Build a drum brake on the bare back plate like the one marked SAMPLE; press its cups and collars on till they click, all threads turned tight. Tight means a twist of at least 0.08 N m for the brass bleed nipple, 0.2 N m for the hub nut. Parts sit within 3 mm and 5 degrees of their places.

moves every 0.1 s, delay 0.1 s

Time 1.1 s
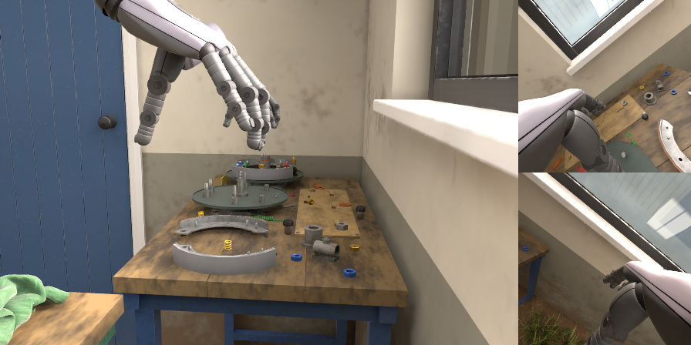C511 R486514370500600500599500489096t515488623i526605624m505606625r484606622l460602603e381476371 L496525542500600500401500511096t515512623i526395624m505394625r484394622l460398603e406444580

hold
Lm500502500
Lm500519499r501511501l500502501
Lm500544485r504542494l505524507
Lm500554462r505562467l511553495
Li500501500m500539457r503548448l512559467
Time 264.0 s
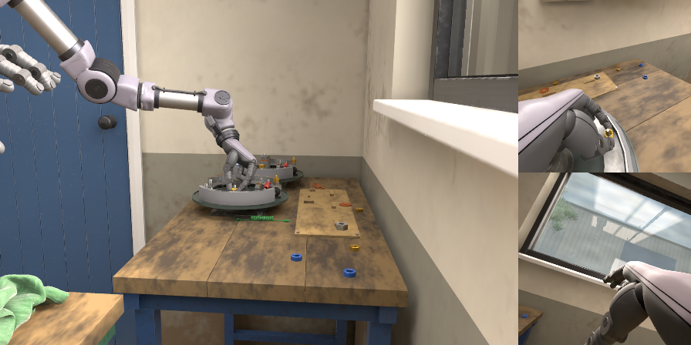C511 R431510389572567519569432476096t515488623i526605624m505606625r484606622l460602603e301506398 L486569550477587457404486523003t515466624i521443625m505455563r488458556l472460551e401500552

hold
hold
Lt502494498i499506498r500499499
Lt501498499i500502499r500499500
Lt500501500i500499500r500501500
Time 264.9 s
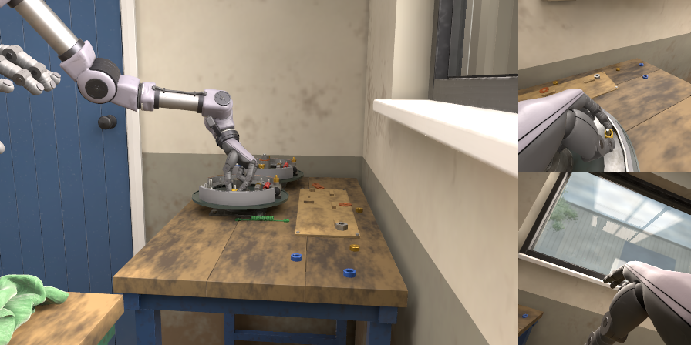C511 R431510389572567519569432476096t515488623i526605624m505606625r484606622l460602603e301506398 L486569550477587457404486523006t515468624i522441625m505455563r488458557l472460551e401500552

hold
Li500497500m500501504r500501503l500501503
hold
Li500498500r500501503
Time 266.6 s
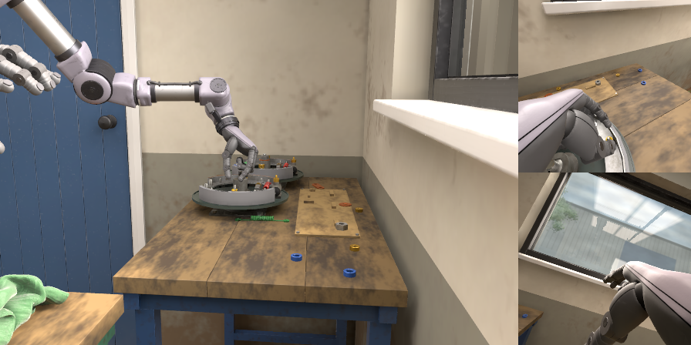C511 R431510389572567519569432476096t515488623i526605624m505606625r484606622l460602603e301506398 L486560550477587457404486523011t515471624i522435626m505456574r489460565l473462559e398500555

Lt500530501i503469501
Lt501533498i503468497
Lt501524496
hold
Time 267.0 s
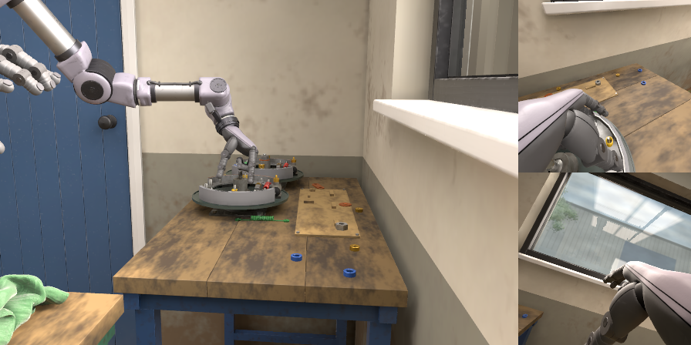C511 R431510389572567519569432476096t515488623i526605624m505606625r484606622l460602603e301506398 L486560550477587457404486523062t515505625i525400626m505456574r489460566l473462559e398500555

hold
hold
hold
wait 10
L495497517505494500500t500494501i500501500
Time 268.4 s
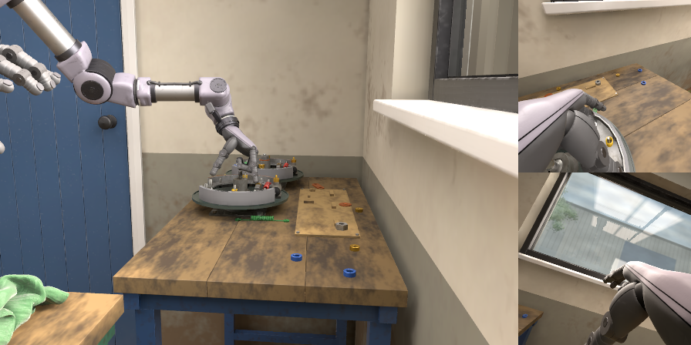C511 R431510389572567519569432476096t515488623i526605624m505606625r484606622l460602603e301506398 L486560550477587457404486523071t515512623i526395625m505456574r489460566l473462559e398500555

L490494533510488500500t500490502i500504501
L486492544513485499500t499489501i499507501
L486493543513485498500t500489499i499509500
L487497543512486497500t500489494i499510500
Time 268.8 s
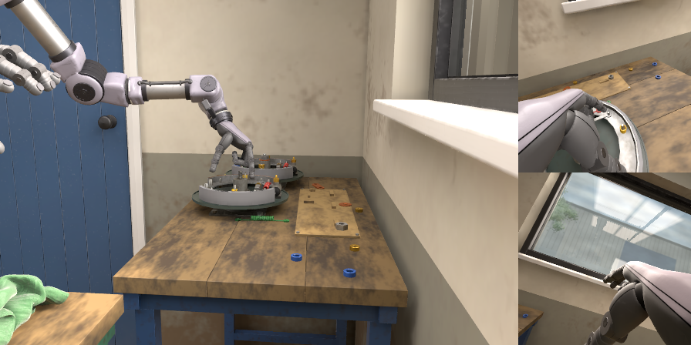C511 R431510389572567519569432476096t515488623i526605624m505606625r484606622l460602603e301506398 L482558563484593466401485505057t515501625i525402626m505456574r489460566l473462559e386501564

L488501538510489496500t500489489i499510496
L493502523506494497500t500490486i499510491
Lt500491490i499510488
Lt500491495i499509488
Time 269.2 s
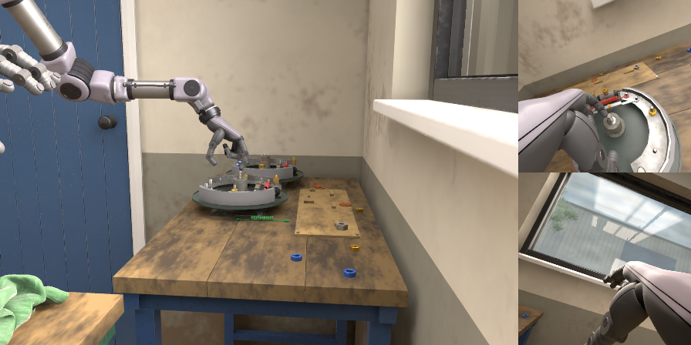C511 R431510389572567519569432476096t515488623i526605624m505606625r484606622l460602603e301506398 L478558576492597476401489490034t515486611i524417619m505456574r489460566l473462559e379499569

L500500500t500497498i499509493
Lt500497499i500503497
Lt500498500i500503500
Lt500496500i500504499 B501500500
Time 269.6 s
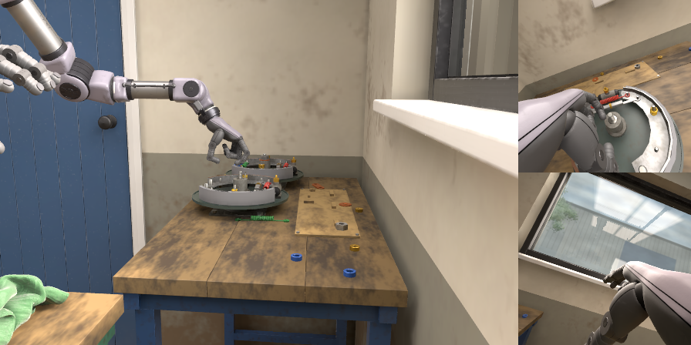C511 R431510389572567519569432476096t515488623i526605624m505606625r484606622l460602603e301506398 L478558576492597476401489491024t515480608i523426610m505456574r489460566l473462559e379499569

Lt500500501i500501500 B505503500
Lt501497499i500504498 B513509500
Lt501489497i499512496m500500497r500500498l500500498 B522515500
Lt500500499i500502500m500501500r500500501l500501500 B531521500
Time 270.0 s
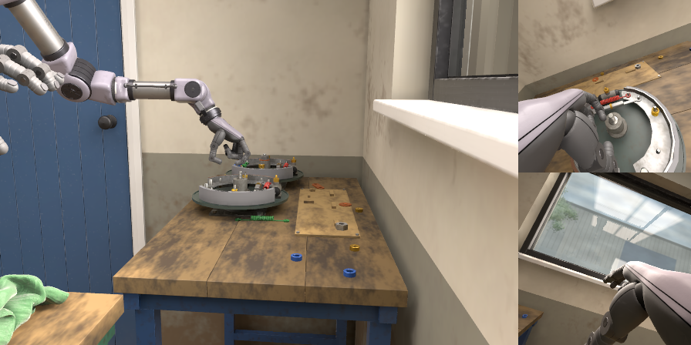C511 R434510390572567519569432476096t515488623i526605624m505606625r484606622l460602603e306506401 L481558578492597476401489491018t516476608i523431608m505456574r489460565l473462559e384499571

Lt499504501i500496502m500500501r500500501l500500501 B539527500
B546531501
Li500497501 B551535501
B555537501
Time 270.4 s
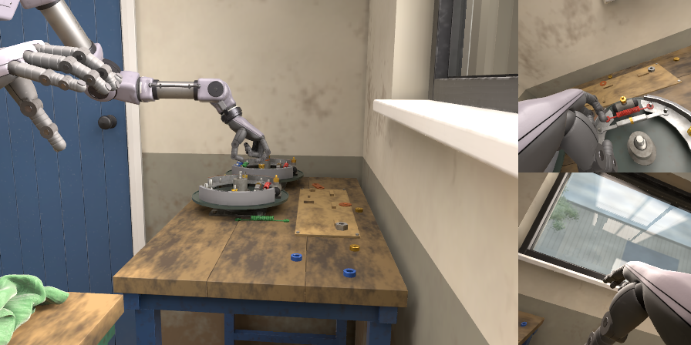C511 R452510400572567519569432476096t515488623i526605624m505606625r484606622l460602603e325506411 L499558588492597476401489490020t515477608i523430609m505456574r489460566l473462560e403499582

B557539500
B558540500
B557539500
L500500500 B554537501
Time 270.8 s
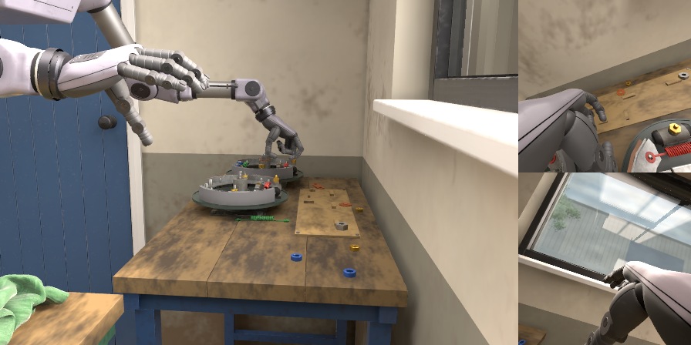C511 R478510414572567519569432476096t515488623i526605624m505606625r484606622l460602603e351506425 L525558602492597476401489490020t515478608i523429610m505456574r489460566l473462560e429499596

B552536501
B547532500
B539527500
B533522500
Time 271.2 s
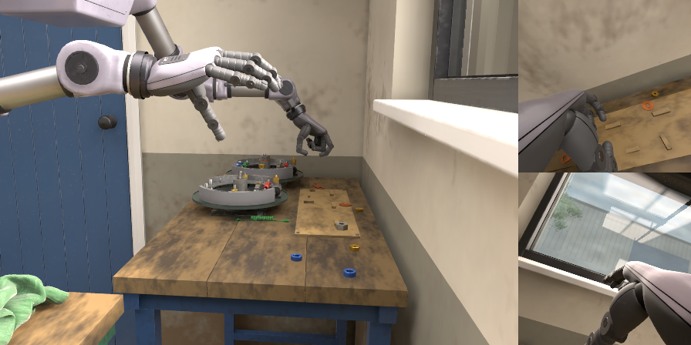C511 R500510427572567519569432476096t515488623i526605624m505606625r484606622l460602603e372506436 L547558614492597476401489490020t515478608i523429610m505456574r489460566l473462560e450499607

B524516500
B515510500
hold
hold
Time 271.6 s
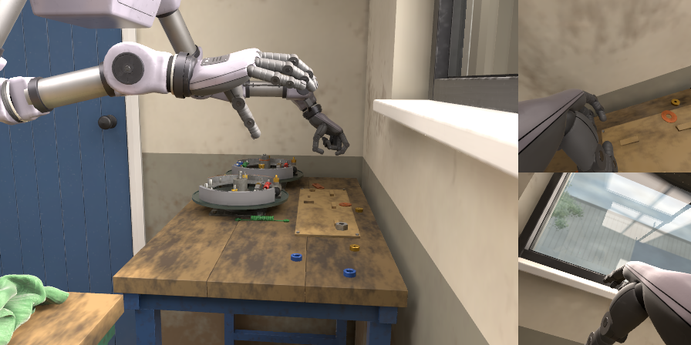C511 R510510432572567519569432476096t515488623i526605624m505606625r484606622l460602603e379506440 L557558619492597476401489490020t515478608i523429610m505456574r489460566l473462560e457499611

hold
hold
hold
hold
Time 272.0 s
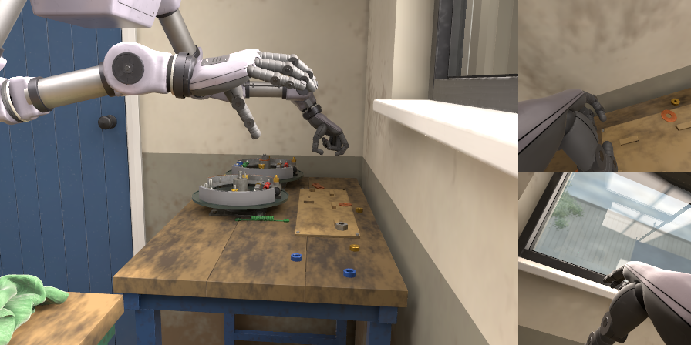C511 R509510432572567519569432476096t515488623i526605624m505606625r484606622l460602603e379506440 L556558619492597476401489490020t515478608i523429610m505456574r489460566l473462560e457499611

L499502503501499500500
L497509517505493499500
L494518532510486499500
L492525541513483498500
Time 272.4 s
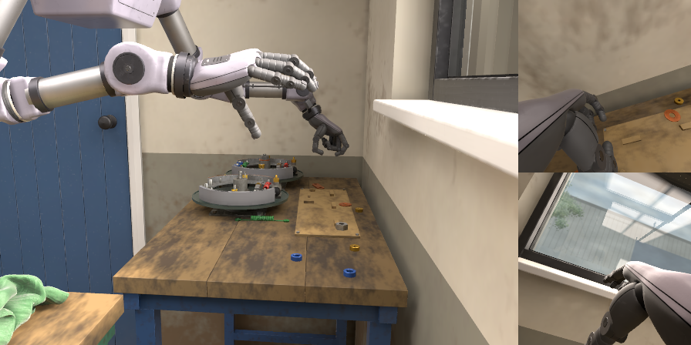C511 R510510432572567519569432476096t515488623i526605624m505606625r484606622l460602603e379506440 L556559622493597478401490486020t515478608i523429610m505456574r489460566l473462560e456500611

L492528542514484497500
L493528537513488498500
L494525529510492499500
L497516517506496499500
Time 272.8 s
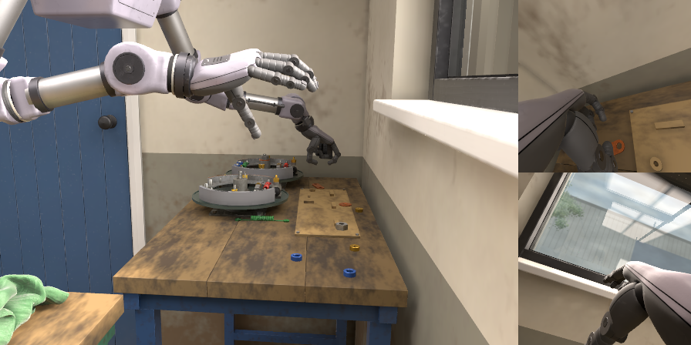C511 R509510432572567519570432476096t515488623i526605624m505606625r484606622l460602603e379506440 L553571641499600496407497463020t515478608i523429610m505456574r489460566l473462560e456503607

hold
hold
hold
hold
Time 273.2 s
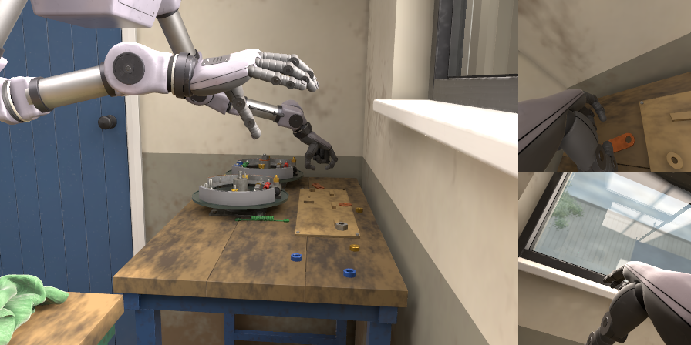C511 R509510432572567519569432476096t515488623i526605624m505606625r484606622l460602603e379506440 L552574644500600500408499461020t515478608i523429610m505456574r489460566l473462560e457503606

L500501500
L500512500
L500533501
L500542500501500499500
L500535499
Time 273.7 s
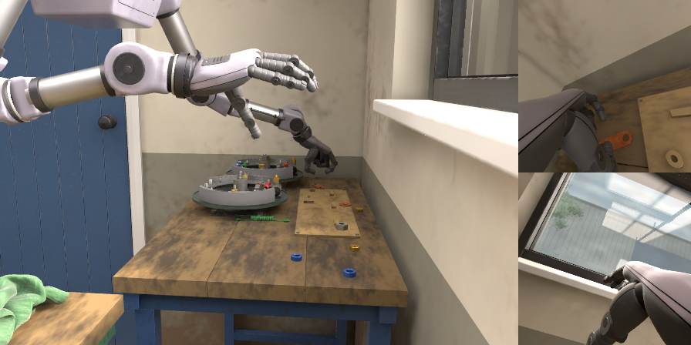C511 R509510432572567519569432476096t515488623i526605624m505606625r484606622l460602603e379506440 L552583644499600500408499461020t515478608i523429610m505456574r489460566l473462560e463504601

L499519499501500500500
hold
L500502500
hold
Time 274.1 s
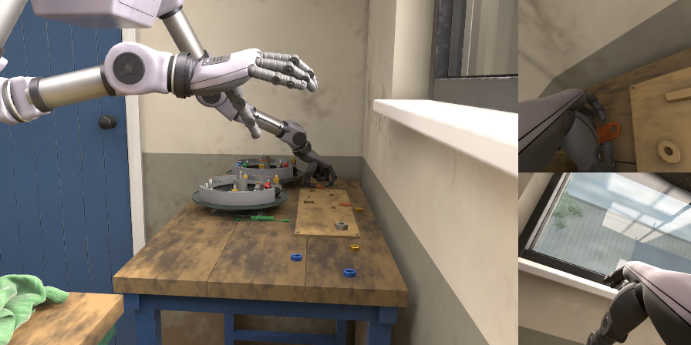C511 R509510432572567519569432476096t515488623i526605624m505606625r484606622l460602603e379506440 L552589644500600501408500461020t515478608i523430609m505456574r489460566l473462560e467504598

hold
Lt500496500i500503500
Lt500495500i499504500
Li499504500
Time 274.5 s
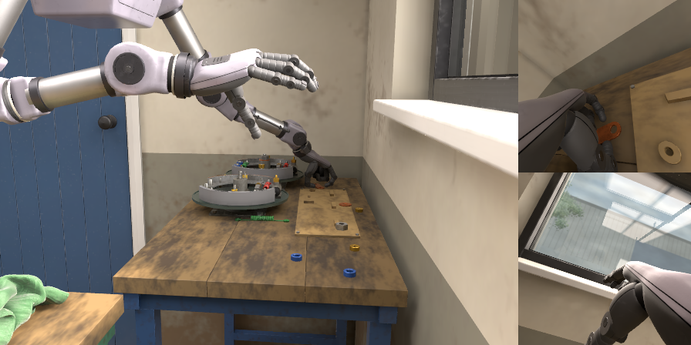C511 R509510432572567519569432476096t515488623i526605624m505606625r484606622l460602603e379506440 L552589644500600501408500461016t515475608i523432609m505456574r489460566l473462560e467504598

Li499504501
Li499504501
Lt500498500i499504500
Lt500497500i499505500
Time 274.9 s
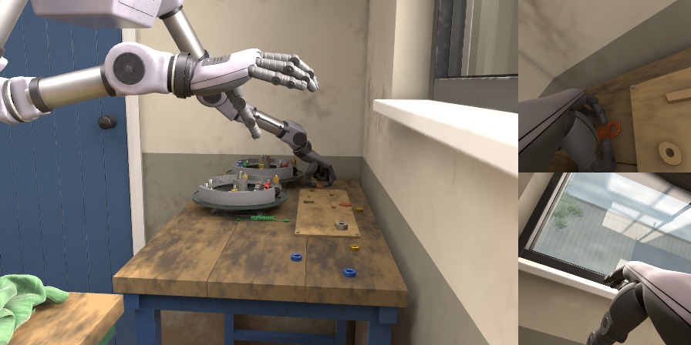C511 R510510432572567519569432476096t515488623i526605624m505606625r484606622l460602603e379506440 L553589644500600501408500461011t515473608i522437609m505456574r489460566l473462560e467504598

Lt500501500i500501500
Lt501498499i500503498m500500499r500500499l500500499
Lt501497499m500500497r500500497l500500497
L498493500t501496499i500504499
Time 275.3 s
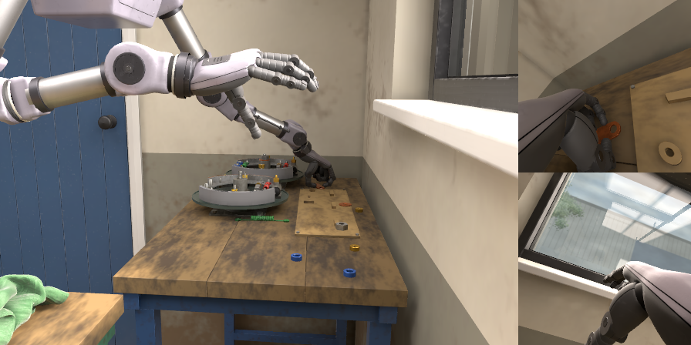C511 R509510432572567519569432476096t515488623i526605624m505606625r484606622l460602603e379506440 L552589644500600501408500461011t515473608i522438609m505456573r489460565l473462559e467504598

L499478500m500500497r500500497l500500497
L494463497500501500500t501495499i500504499m500500497r500500497
L485452490500503500500t501494499i500505498m500500497r500500497l500500498
L473454479499505500500t500493498i499506497m500500497r500499497l500500498
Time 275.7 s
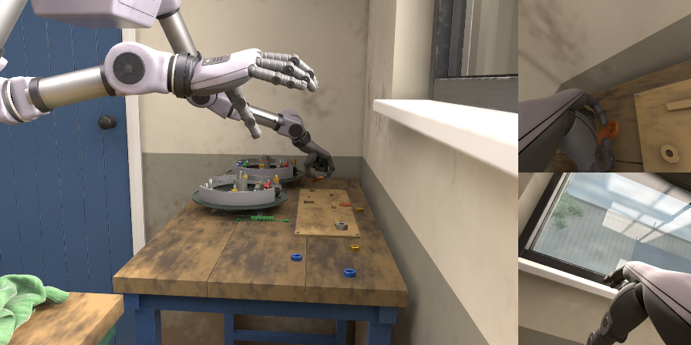C511 R510510432572567519569432476096t515488623i526605624m505606625r484606622l460602603e379506440 L551579643500600501407500462010t516472608i522438610m505456569r489460561l473462556e459505602

L462463468499505500500t500492498i499507497m500500497l500500498
L455473461499505500500t501492497m500500497r500499498l500499498
L449481457499505501500
L448487457499505501500i499508496m500500497r500499498l500499498
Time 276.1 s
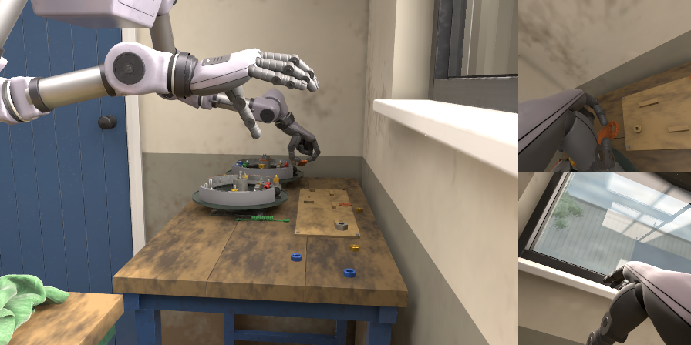C511 R509510432572567519570432476096t515488623i526605624m505606625r484606622l460602603e379506440 L535564629500600501405501469010t515472609i522438610m505456566r488459558l473462553e434500615

L449491458499505500500
L448495458499504500500
L447498457499504501500m500499499r500499499l500499499
L446500455499504501500
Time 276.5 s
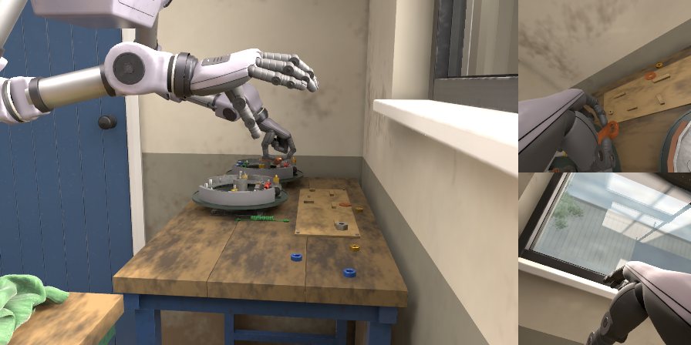C511 R509510432572567519570432476096t515488623i526605624m505606625r484606622l460602603e379506440 L511561610500600501403500475010t515472609i522438610m505456563r488458556l472461551e409491617

L447502456499504500500
L448504457499504500500
L448505458499504501500
L448506457499505501500
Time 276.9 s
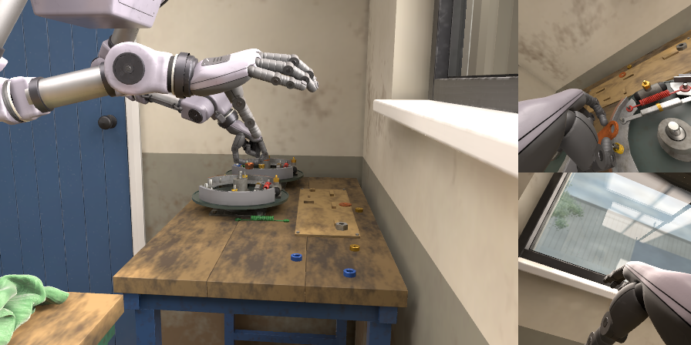C511 R509510432572567519570432476096t515488623i526605624m505606625r484606622l460602603e379506440 L489562592500600501402500480010t515472609i522438610m505455562r488457556l472460551e387492600

L447508457499505500500
L451511459499506500500
L458515466499506500500
L472514477499505500500
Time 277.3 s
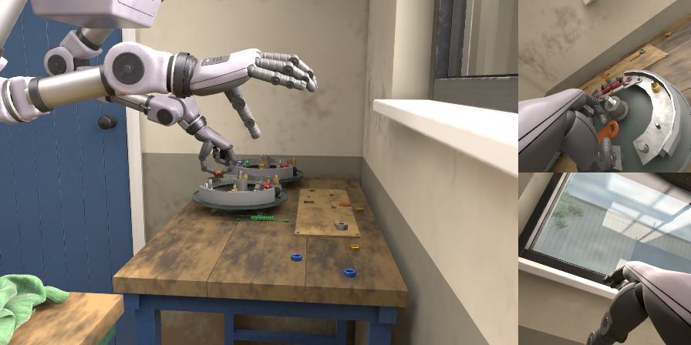C511 R509510431572567519569432476096t515488623i526605624m505606625r484606622l460602603e379506440 L469566575500600500401500488010t515472609i522438610m505455562r488457556l472460551e370488570

L486509489
hold
hold
Lt500497500i500503500
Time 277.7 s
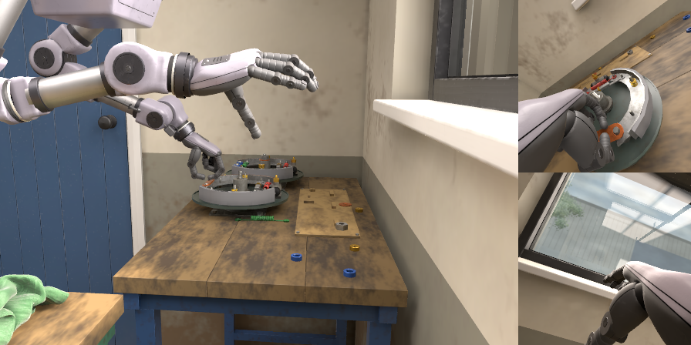C511 R509510432572567519569432476096t515488623i526605624m505606625r484606622l460602603e379506440 L465568572500600500400500490000t516465606i522446606m505455562r488457556l472460551e368486565

L500500500t499504502i500497503m500501509r500503507l501502506
Lt499501502i500500503m500501512r500503510l501502509
Lt500497502i500502502
Lt500495501i500504501m500500504
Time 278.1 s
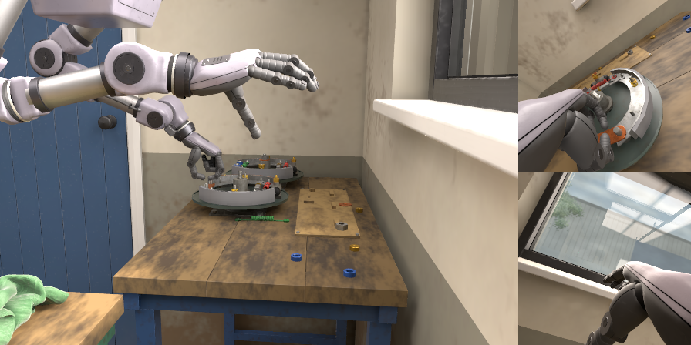C511 R509510432572567519570432476096t515488623i526605624m505606625r484606622l460602603e379506440 L465568572500600500400500490000t516465608i521446609m505456573r489460565l473462559e368486565

Lt500498500i500502500
L503493499500501500500t500504500i501493500
L508481498500502501500t500508500i501489500
L523478494501506503500t500510500i501487500
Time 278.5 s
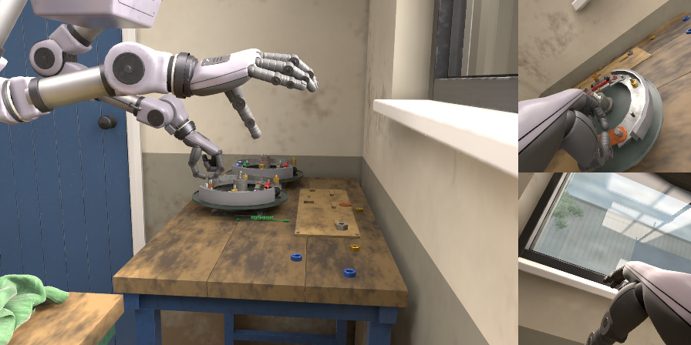C511 R509510432572567519570432476096t515488623i526605624m505606625r484606622l460602603e379506440 L467565572499600500400499492002t516466608i522442610m505456574r489460566l473462560e368486565

L543484488501512504500t500511500i501488500
L557492483501517505500
L563495482501520505500
L563499482500522505500i500499500
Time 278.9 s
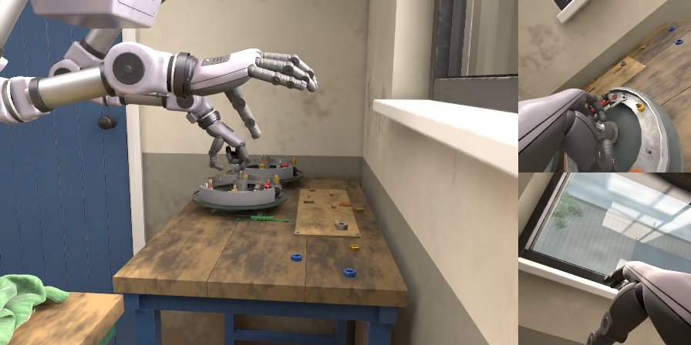C511 R509510432572567519569432476096t515488623i526605624m505606625r484606622l460602603e379506440 L487561566493600502401493513019t516477608i523430610m505456574r489460566l473462560e386504565

L562502482499524504500
L560505483498525502500
L560507483497526500500
L560509484497527498500
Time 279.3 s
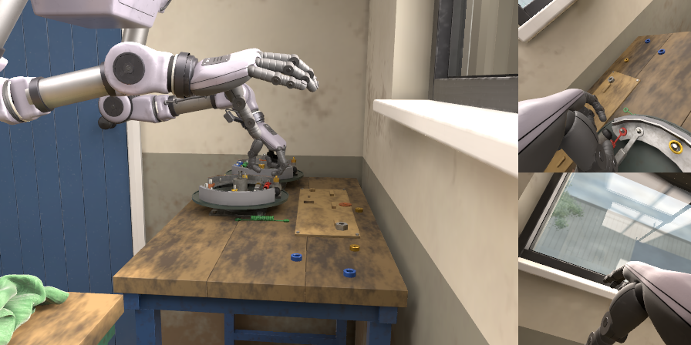C511 R509510432572567519569432476096t515488623i526605624m505606625r484606622l460602603e379506440 L512562559490599503412490547019t516477608i523430610m505456574r489460566l473462560e416517568

L561512484497528496500
L553519485497526494500
L545529487496523494500
L530526491497516495500
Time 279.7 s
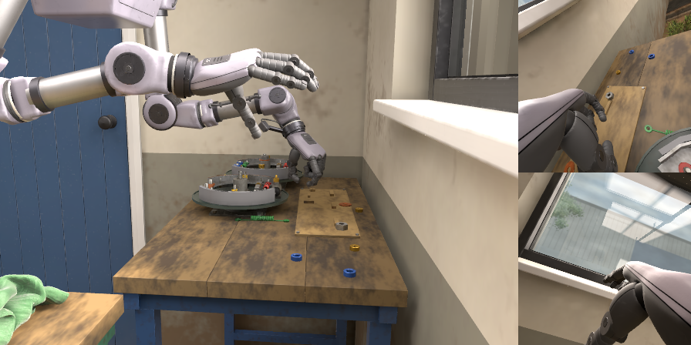C511 R509510432572567519569432476096t515488623i526605624m505606625r484606622l460602603e379506440 L535570552498600501436497577019t516477608i523430610m505456574r489460566l473462560e442519569

L514514496
hold
L498501500
hold
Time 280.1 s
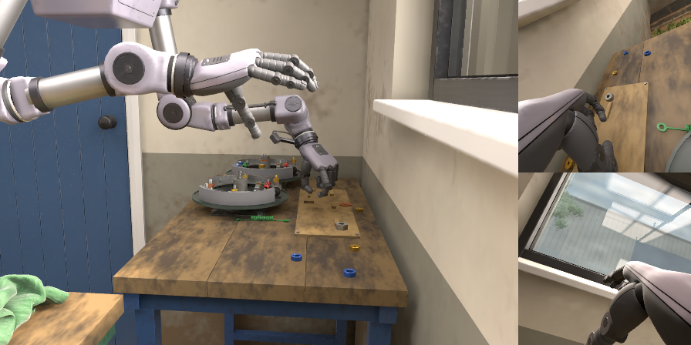C511 R509510432572567519570432476096t515488623i526605624m505606625r484606622l460602603e379506440 L538574551500600500441500581019t516477608i523430610m505456574r489460566l473462560e447519568

B500497500
B498488500
B496476499
B495464499
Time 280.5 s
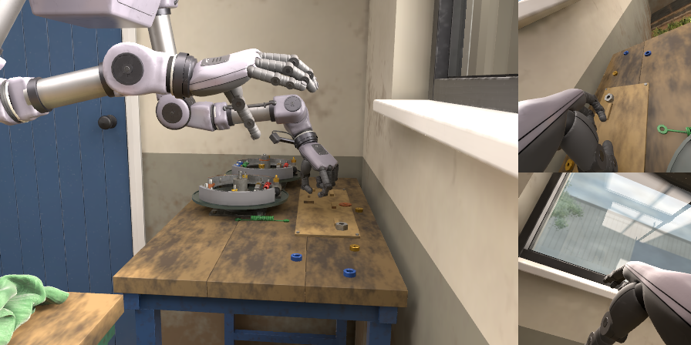C511 R508510428572567519569432476096t515488623i526605624m505606625r484606622l460602603e378506436 L538574548500600500441500581019t516477608i523430610m505456574r489460566l473462560e445519564

B493453499
B492445499
B491438499
B491434498
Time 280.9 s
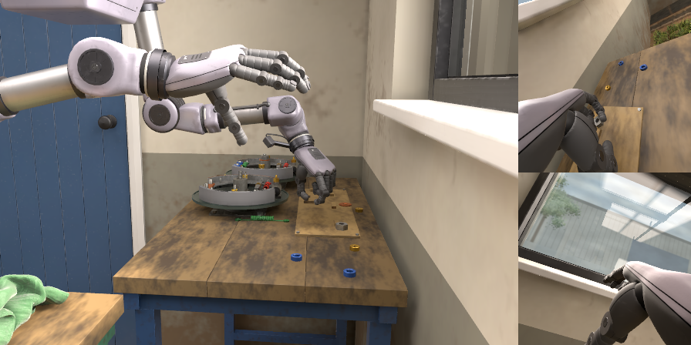C511 R503510406572567519569432476096t515488623i526605624m505606625r484606622l460602603e373506415 L532574525500600500441500581019t516477608i523430610m505456574r489460566l473462560e440519543

B490432498
B490432498
B490434499
B491440499
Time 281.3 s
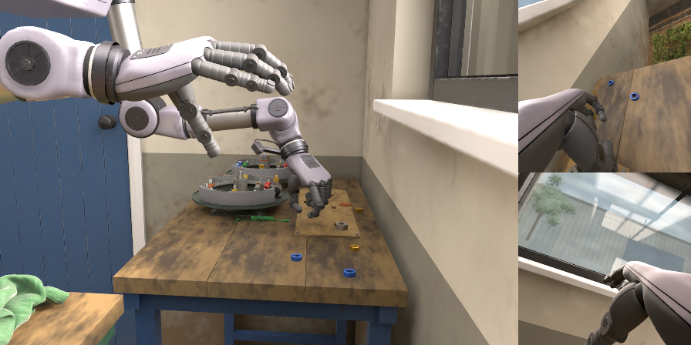C511 R495510378572567519569432476096t515488623i526605624m505606625r484606622l460602603e365506388 L525574497500600500441500581019t516477608i523430610m505456574r489460566l473462560e434519515

B492448499
B494456499
B495466499
B497477499
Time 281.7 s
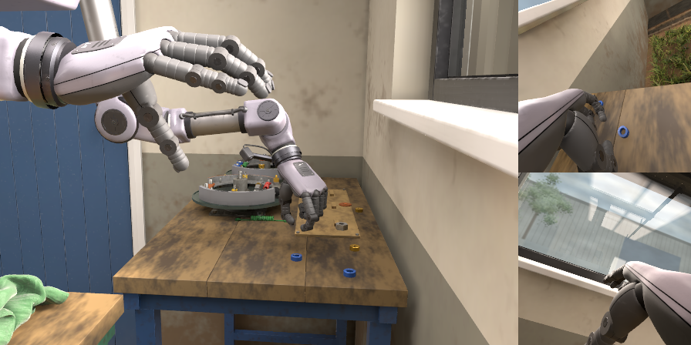C511 R490510359572567518569432476096t515488623i526605624m505606625r484606622l460602603e360506369 L521574478500600500442500581019t516477608i523430610m505456574r489460566l473462560e429519496

hold
hold
hold
hold
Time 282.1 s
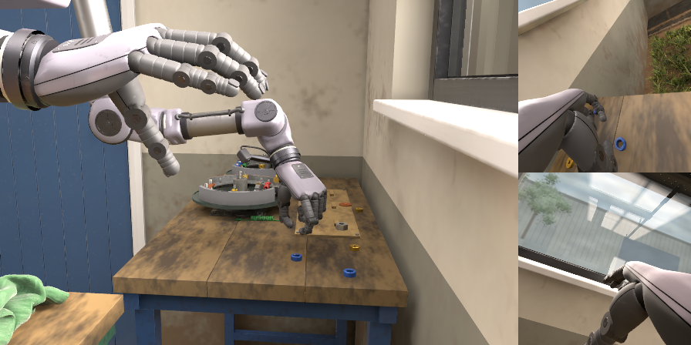C511 R490510357572567518569432475096t515488623i526605624m505606625r484606622l460602603e360506367 L521574476500600500442500581019t516477608i523430610m505456574r489460566l473462560e429519494

hold
hold
hold
L501522501
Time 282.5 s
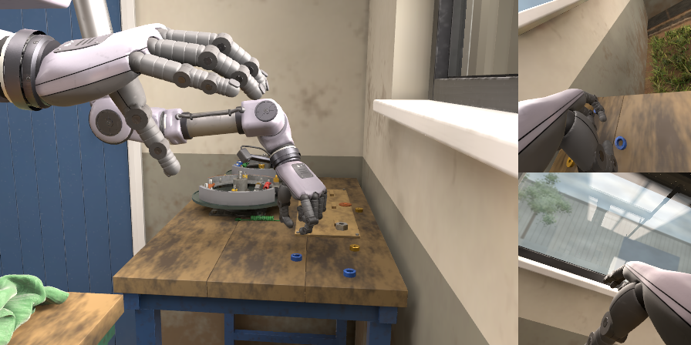C511 R490510357572567518569432475096t515488623i526605624m505606625r484606622l460602603e360506367 L520574476500600500442500581019t516477608i523430610m505456574r489460566l473462560e429519494

L501542502
L501542502
L501527501
L500512500
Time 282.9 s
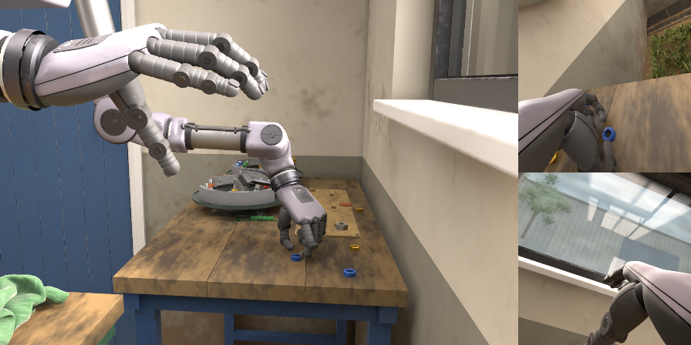C511 R490510357572567518569432475096t515488623i526605624m505606625r484606622l460602603e360506367 L521588477500600500442500581019t516477608i523430610m505456574r489460566l473462560e432519493

L500504500
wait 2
Lt500496500i500503500
Lt500495500i500505500
hold
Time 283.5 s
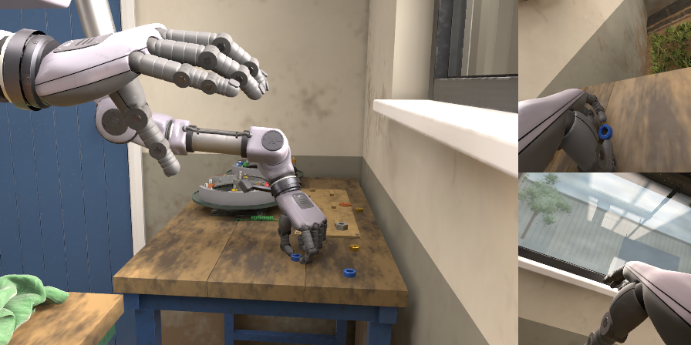C511 R490510357572567518569432475096t515488623i526605624m505606625r484606622l460602603e360506367 L521589477500600500442500581015t516474608i523433609m505456574r489460566l473462560e432519493

Li500505500
Li500505500
Lt500499500i500505500
Lt500502500i500501500
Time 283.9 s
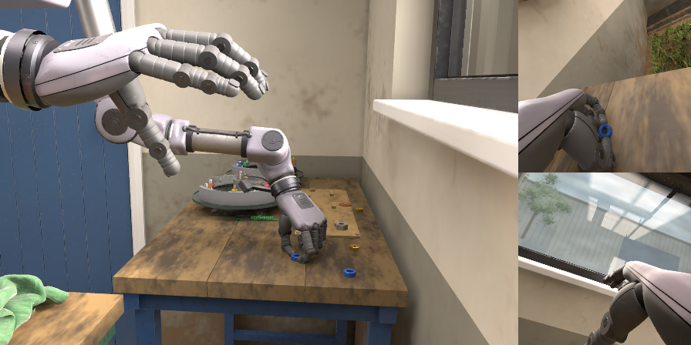C511 R490510357572567518569432475096t515488623i526605624m505606625r484606622l460602603e360506367 L521589477500600500442500581010t516472609i522438610m505456574r489460566l473462560e432519493

Lt500499499i500502499m500500499l500500499
Lt500496498i500504498m500500497r500500497l500500497
Lt501493498i500505497
L499492501500501500500m500500497r500500497l500500498
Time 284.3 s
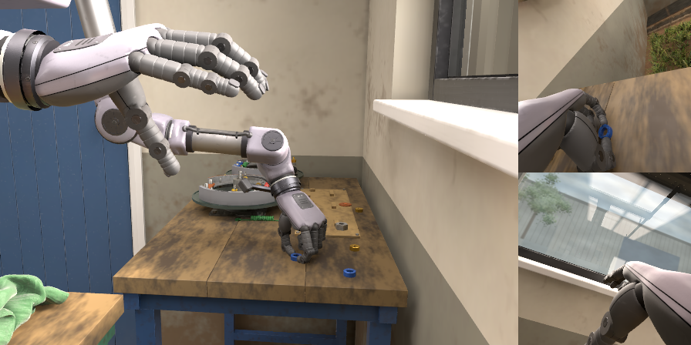C511 R490510357572567518569432475096t515488623i526605624m505606625r484606622l460602603e360506367 L521589477500600500442500581009t515472608i522439609m505456572r489460564l473462557e432519493

L498478504501502501500t501493498i500506497m500500497r500500497l500500498
L493467515503506501500m500500497l500500498
L484464531506513502500m500500497r500500497l500500498
L475469545508519504500m500500497r500499497l500500498
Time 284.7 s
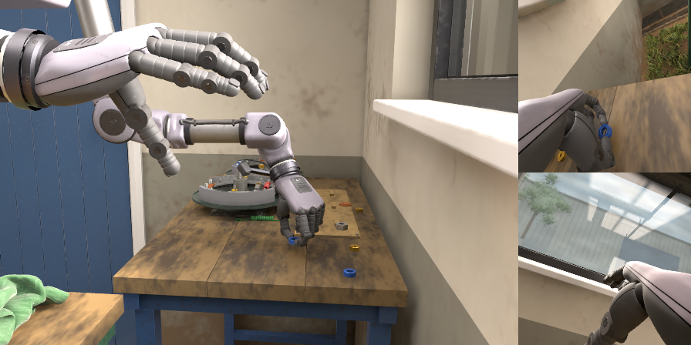C511 R490510356572567518569432475096t515488623i526605624m505606625r484606622l460602603e360506367 L518578483499600505450496586008t515471608i522439609m505456568r489460560l473462555e429518499

L472475552509523505500
L471481556508525505500m500500497r500499498l500499498
L470485557506525505500
L469487559504525505500
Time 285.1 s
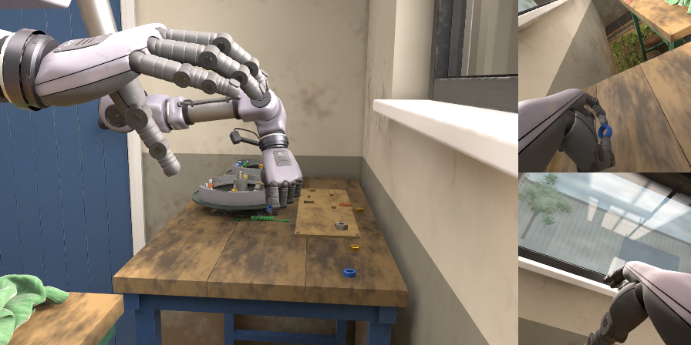C511 R490510357572567519569432475096t515488623i526605624m505606625r484606622l460602603e360506367 L506569505497599517481483597008t515471608i522439609m505456565r488459557l473461552e426512521

L468489560502524505500m500499498r500499499l500499499
L469491559501524504500
L468492561500524504500
L469494560498523504500
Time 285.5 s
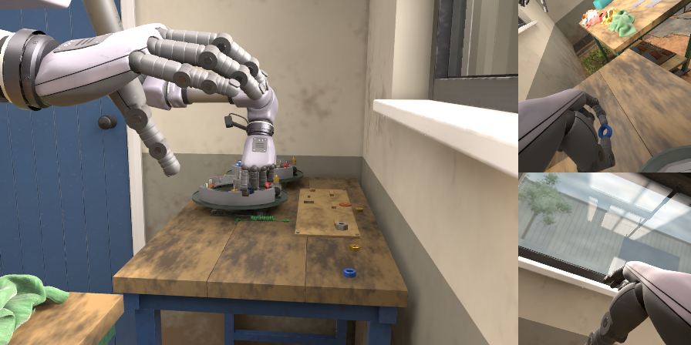C511 R490510357572567519569432475096t515488623i526605624m505606625r484606622l460602603e360506367 L494565527498598520512480597009t515471608i522439609m505455563r488458556l472460552e423501538

L469495561497522504500
L468496561495522504500
L469497560494521503500
L469498561493521502500
